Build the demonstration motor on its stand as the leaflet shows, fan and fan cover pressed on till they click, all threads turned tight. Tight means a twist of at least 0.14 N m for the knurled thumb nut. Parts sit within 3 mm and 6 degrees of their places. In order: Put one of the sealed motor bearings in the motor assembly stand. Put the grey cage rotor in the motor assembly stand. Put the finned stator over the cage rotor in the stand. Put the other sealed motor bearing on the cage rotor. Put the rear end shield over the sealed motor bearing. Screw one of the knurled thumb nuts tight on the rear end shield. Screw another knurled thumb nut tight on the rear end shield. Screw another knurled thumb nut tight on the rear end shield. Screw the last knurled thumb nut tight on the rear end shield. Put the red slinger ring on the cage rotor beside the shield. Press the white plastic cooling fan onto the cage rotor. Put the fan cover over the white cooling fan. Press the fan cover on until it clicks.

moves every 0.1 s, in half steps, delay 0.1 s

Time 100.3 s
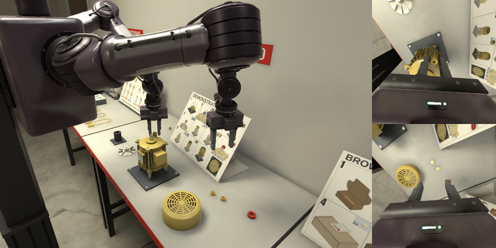C525 R533600417500600500596500527056e518506348 L468616468500600500594500533026e419499500

L498498499500386500500
L497498500500386500500
L496500499500384500500e495534514
L497500500500384500500
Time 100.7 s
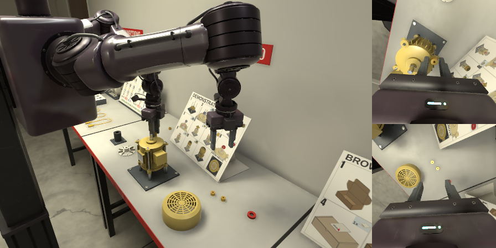C525 R533600416500600500596500527056e518506348 L468616468500600500534500594026e417507505

L497500500500384500500
L496500499500386500500
L497498500500386500500e495526506
L497498500500386500500
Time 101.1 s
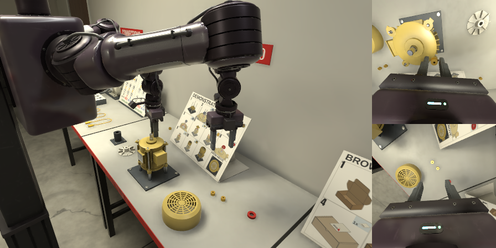C525 R533600417500600500596500527056e518505348 L468616468500600500449500586026e415514509

L498498499500384500500e500512503
L497498500500384500500e501506498
L496500499500386500500e503498497
L496500499500386500500e501504498
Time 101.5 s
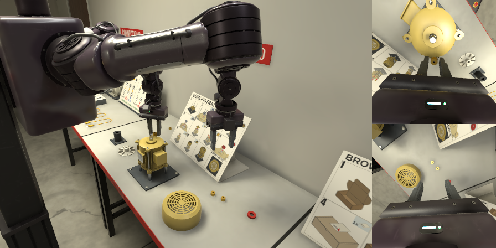C525 R533600416500600500596500527056e518505348 L468616468500600500401500515026e414517509

L498496499500384500500e503498500
L496500499499384502500e502504501
L497500500500384500500e503502497
L496502502500384500500e501506498
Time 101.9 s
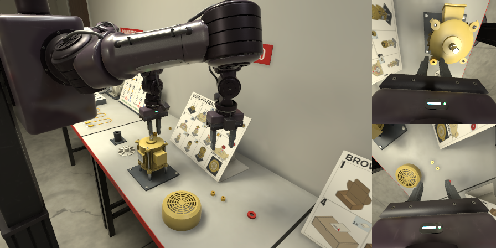C525 R533600416500600500596500527056e518505348 L468616468500600499426500433026e414517510

L497496500500386500500e501500498
L497496500500386500500e501502498
Re502498507 L496500499500384500500
L497498500500392500500
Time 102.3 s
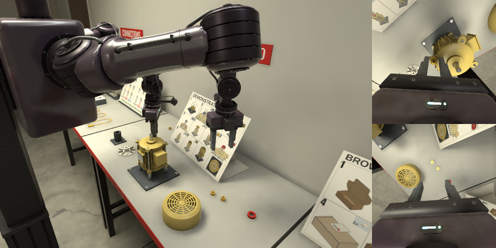C525 R533600416500600500596500527056e517506348 L468616468500600500505500400026e414518510

L497500500500434500500
L496500502500478500500
L497498500
hold
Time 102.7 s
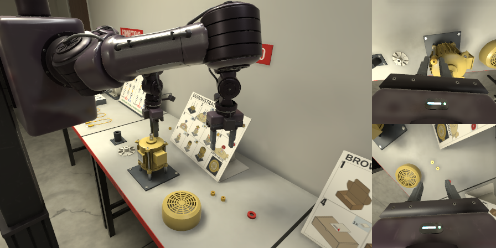C525 R533600417500600500596500527056e518505348 L468616468500600500545500410026e414521510

hold
hold
L497500500500500500473
hold
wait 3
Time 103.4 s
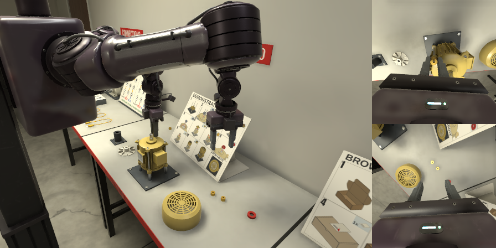C525 R533600417500600500596500527056e517505348 L468616468500600500545500410016e414521510

hold
L497498497498526499500
L497498497498574499500
L497498497500606500500e511470491
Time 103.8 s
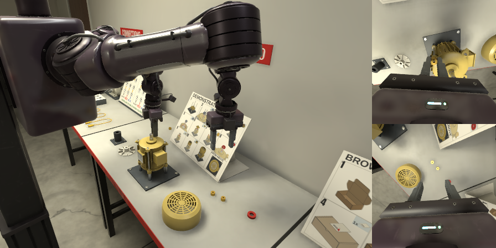C525 R533600417500600500596500527056e518505348 L468616468500600500529500404015e414521510

L497498497500614500500
L497498497500614500500
L497498497500616500500e511470488
L497498497500616500500
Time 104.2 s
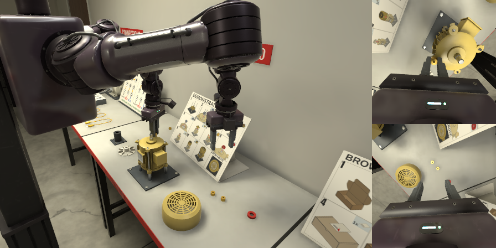C525 R533600417500600500596500527056e518505348 L468616468500600500446500416015e415515509

L497498497500616500500e512468484
L497498497500616500500
L497498497500616500500e511468481
L497498497500614500500
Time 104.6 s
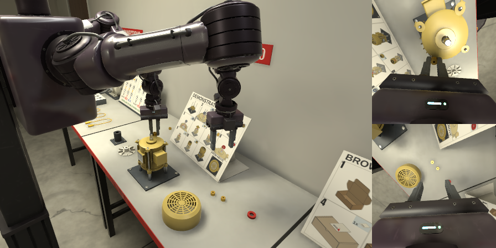C525 R533600417500600500596500527056e518505348 L469616468500600500401500489015e417508506

L495498496500616500500e513466476
L495498496500616500500
L495498496500616500500e512464471
L495498496500616500500
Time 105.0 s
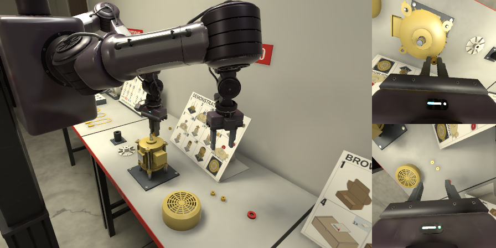C525 R533600417500600500596500527056e518505348 L469616468500600500428500570015e419500501

L494498498500616500500e508486485
L494498498500616500500e504498495
L494498498500614500500e504498495
L494498498500614500500e503500497
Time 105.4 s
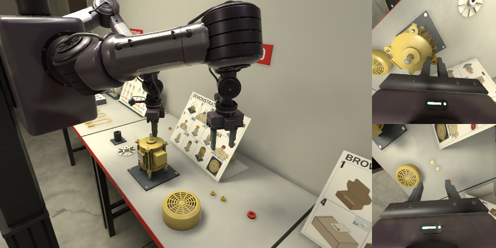C525 R533600417500600500596500527056e518505348 L469616468500600500509500600015e421495498

L494500498500616500500e502504501
L496500499500616500500e501502498
L496500499500616500500e503502497
L496500499500616500500e502506501
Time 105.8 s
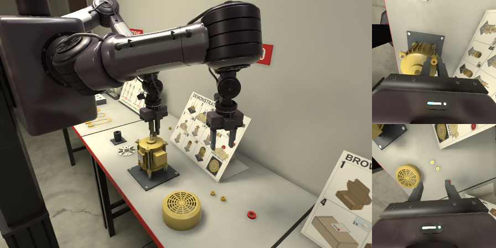C525 R533600416500600500596500527056e518505348 L469616468500600500583500556015e421495497

L496500499500614500500e503504500
L496500499500614500500e504500495
L496500499500616500500
L496500499500590500510
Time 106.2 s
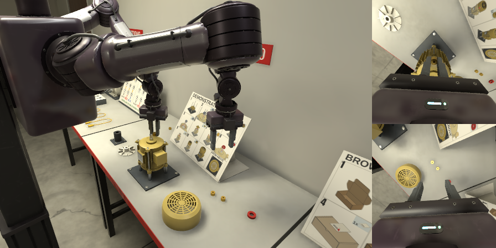C525 R533600417500600500596500527056e518505348 L469616468500600500596500472015e421495497

L496500499500542500500
hold
hold
hold
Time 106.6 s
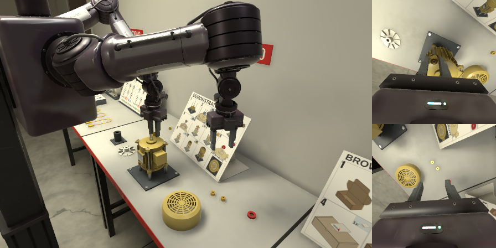C525 R533600416500600500596500527056e518505348 L468616468500600500583500444025e422492494

hold
L497498500500474500500
L497498500500428500500
L497498500500398500500
L497498500500390500500
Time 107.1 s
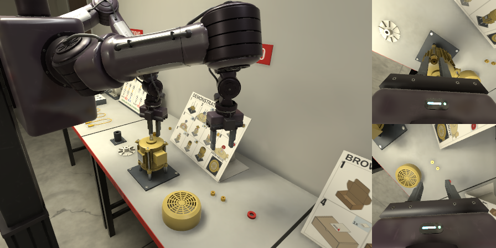C525 R533600416500600500596500527056e518505348 L468616468500600500595500468025e421494496

L499498502500388500500
L497500500500388500500
L497500500500390500500
L497498497500390500500
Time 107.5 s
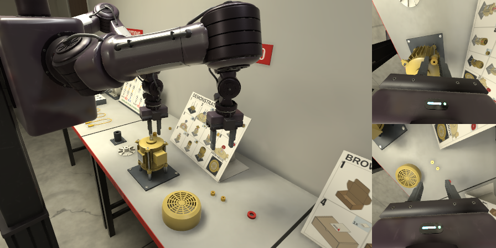C525 R533600417500600500596500527056e518505348 L468616468500600500586500550025e419502502

L498498499500388500500
L497500500500388500500e495528512
L497500500500388500500
L497498500500388500500
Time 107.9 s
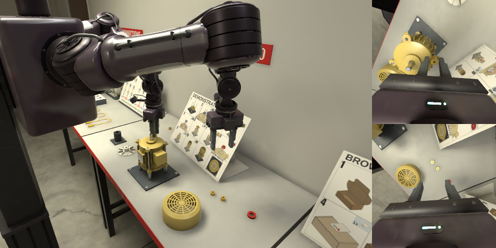C525 R533600417500600500596500527056e518505348 L468616468500600499519501598025e417509506

L496498499500388500500
L497498500500388500500
L497500500500390500500
L497500500502390501500e503506500
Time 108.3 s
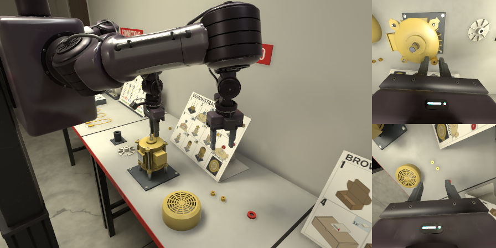C525 R533600417500600500596500527056e518506348 L469616468500600499437501578025e414517509

L497500500502388501500e505498497
L498498499500388500500e503498497
L496498499500388500500e501500498
L497498500500388500500e503498497
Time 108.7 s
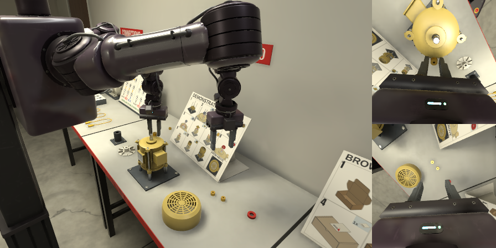C525 R533600416500600500596500527056e517506348 L469616468500600500400500504025e415518509

L497500500500388500500e503504500
Re502496507 L496500499499388502500e506500500
L497498500500388500500e503498497
L496500499500388500500e503500497
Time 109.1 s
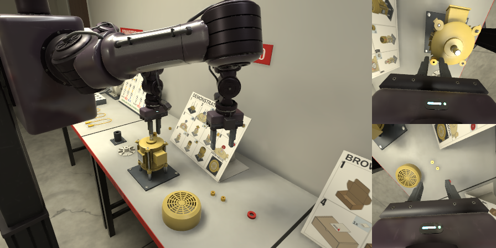C525 R533599417500600500596500527056e518505348 L469616468500600499432500427025e415517509

L498496499500388500500
L497498500500390500500e497522503
L496500502500414500500
L497498500500460500500
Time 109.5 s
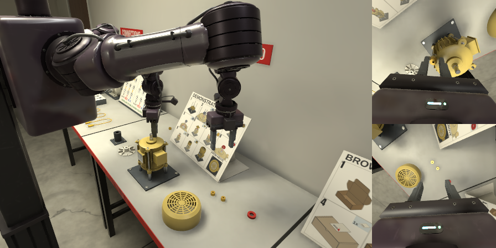C525 R533600416500600500596500527056e518506348 L469616468500600500511500401025e414520510

L497500500500490500500
hold
L496498499
L496498499500500500474
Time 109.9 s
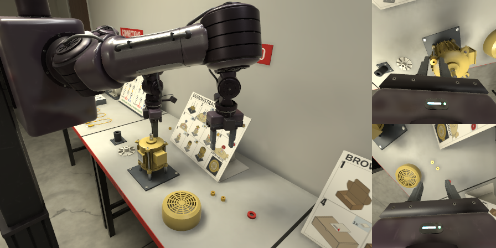C525 R533600416500600500596500527056e517506348 L468616468500600500529500404025e414521510

hold
hold
hold
hold
hold
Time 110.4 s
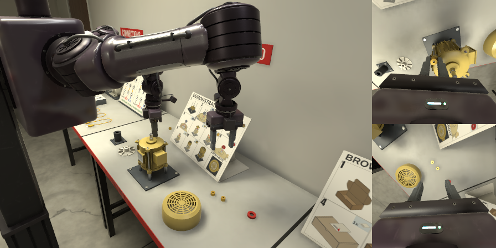C525 R533600417500600500596500527056e517506348 L468616468500600500529500404016e414521510

L498498499498528499500
L498498499498576499500e505478494
L498498499500606500500
L498498499500614500500e511470491
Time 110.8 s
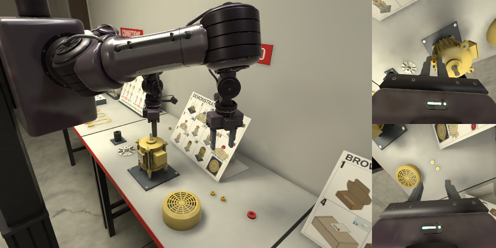C525 R533600417500600500596500527056e517506348 L468616468500600500502500400015e414519510

L497498497498616499500
L497498497498616499500e509464487
L497498497498616499500
L497498497498616499500
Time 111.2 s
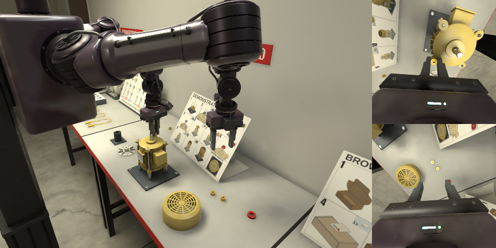C525 R533600417500600500596500527056e518505348 L468616468500600500424500435015e416512507

L497498497498616499500e510466482
L497498497498618499500
L497498497498618499500
L497498497498616499500e511468478
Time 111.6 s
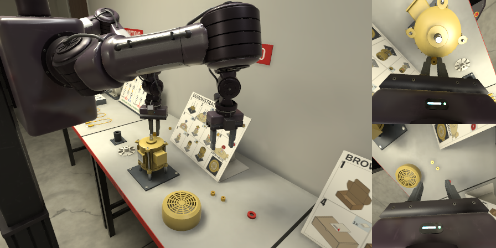C525 R533600417500600500596500527056e517506348 L469616468500600500402500519015e418504504

L497498497500616497500
L495498496500618497500
L496498499500618500500e514470469
L496498499500618500500e508480478
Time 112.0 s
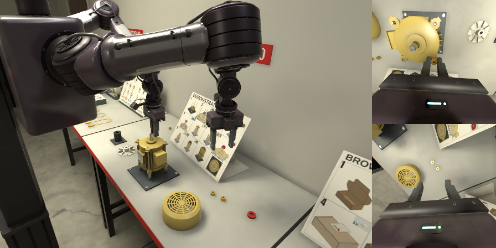C525 R533600417500600500596500527056e518505348 L469616468500600500452500588016e420497499

L496498499500608500500e503500497
L497498497498592499500e499514510
L498498499498580499500e499510507
L497498497498576499500
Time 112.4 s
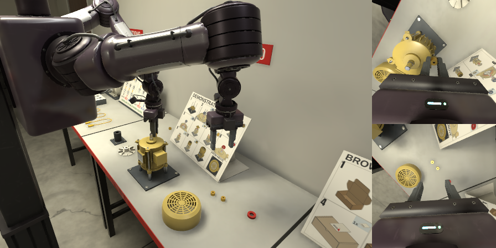C525 R533600417500600500596500527056e518505348 L468616468500600500530500595017e421495497

L497498497500576500500e502506501
L497498497500576500500
L497498497498576499500e502506501
L496498499498576499500
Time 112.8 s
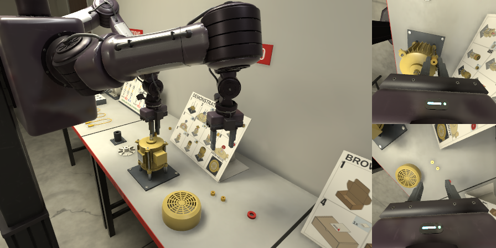C525 R533600416500600500596500527056e518505348 L469616468500600500577500564017e421495497

L494498500500576500500e502504501
L494498500500576500500e503506500
L496498499500574500500e502508501
L496498499500576500500e503504500
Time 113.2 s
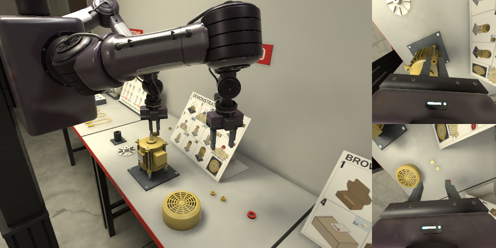C525 R533600417500600500596500527056e518505348 L469616468500600499599500512016e420495497

L497498500500578500500
L497500500500576500500
L497500500500558500500
L497498500500526500500
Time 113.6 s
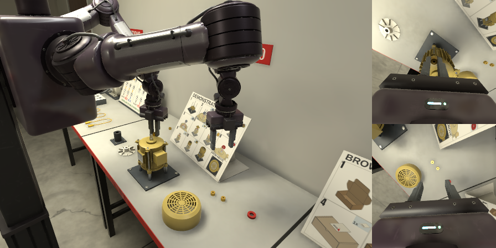C525 R533600416500600500596500527056e518505348 L468616468500600499589500455016e421494496

hold
hold
hold
L499498502500502500510
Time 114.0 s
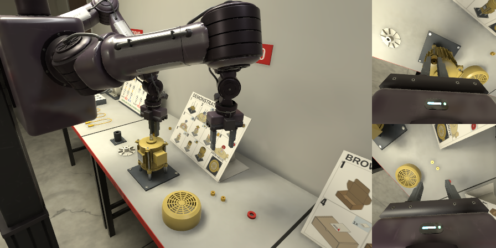C525 R533600417500600500596500527056e518505348 L468616468499600500584500446016e422493495

hold
hold
hold
hold
L496500499
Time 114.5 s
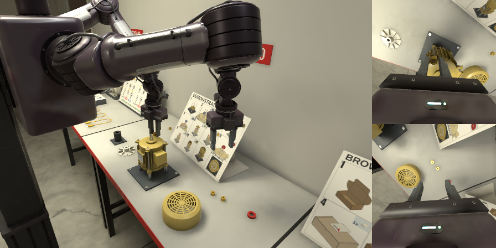C525 R533600417500600500596500527056e518505348 L469616468499600500584500445026e422493495

hold
hold
hold
hold
R496510502500478500500 L497484500500496500500
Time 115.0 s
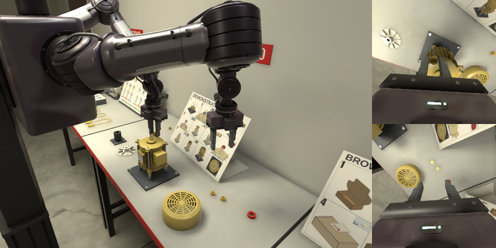C525 R533600416500600500596500527056e518505348 L468616468499600500583500445026e422493495

R496522502500452500482 L496468502500490500500
R495534503501430498500e507516514 L492458509501470498500
R495542503501412498500e509532514 L487452518501450498500
R493546505498406499500e511532515 L473444543500434500500
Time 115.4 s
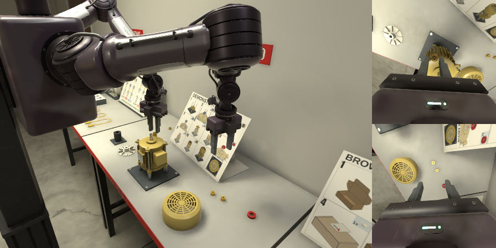C525 R533605417500600500583500556056e518507350 L468610468500600500589500455026e419490496

R493546505500404497500e508526518 L462440568500424500500
R492546506501404498500e507526517 L451448587500430500500
R493546505500404500500e507530514 L446458596500440500500e410504557
R495546503501404498500e507526517 L443466599500450500500e406528562
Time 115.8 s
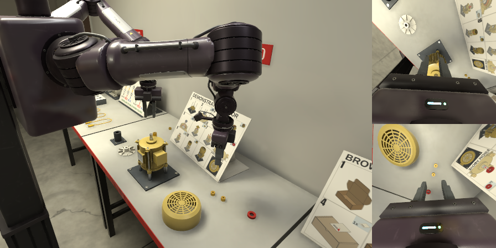C525 R532617418500600500514500599038e520515353 L459597485500600500599500512026e397485509

R495548503501404498500e505524518 L443474602500458500500e410532551
R495546503500404500500e505528518 L443482602500460500500e418534540
R495546503500404500500e506528521 L442488603502460501500e425528528
R496546505501404498500e504522522 L444504597502462501500e440528520
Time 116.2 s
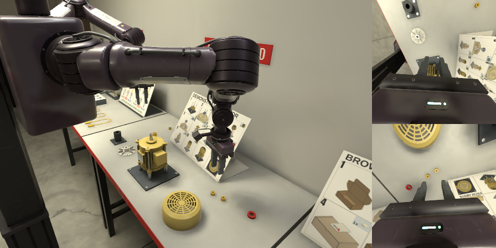C525 R531626419500600500452500588038e521519355 L449592505501600500591499541026e381491517

R495546503501404498500e504524522 L452520585500468500500e454540519
R495548503501402498500e503524524 L467536556500478500500e476540516
R495548503501402498500e501528520 L482540527502488501500
R497546503500406500500 L493524508
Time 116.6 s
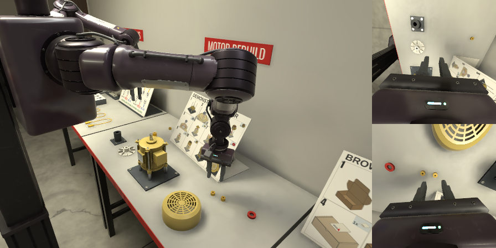C525 R530637420500600500405500532038e522524359 L439596523501600499579500561026e369498521

R497546500500412500500e500528524
R496536502501432498500 L500498497
R496526499501454498500
R497512500500476500500
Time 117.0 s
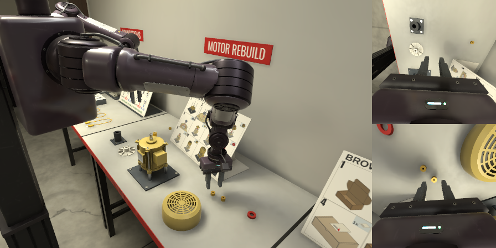C525 R530647421500600500405500469038e522530364 L438599524500600500578500563026e370500522

hold
hold
hold
hold
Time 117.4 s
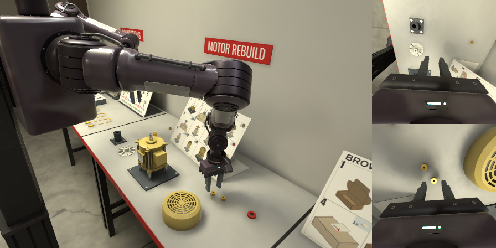C525 R530649421500600500409500459038e522530365 L438600524500600500578500563026e370500522

hold
hold
R498498499 L498498499
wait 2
R498516499
R498532499
R498532499
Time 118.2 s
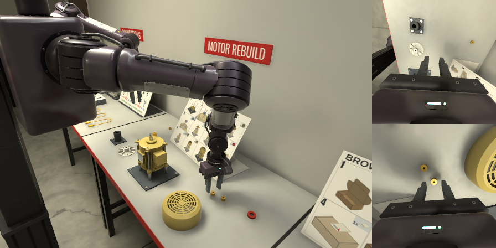C525 R530653421500600500409500459038e522532366 L438599524500600500578500563026e370500522

R498524499
R498512499
L497498497
hold
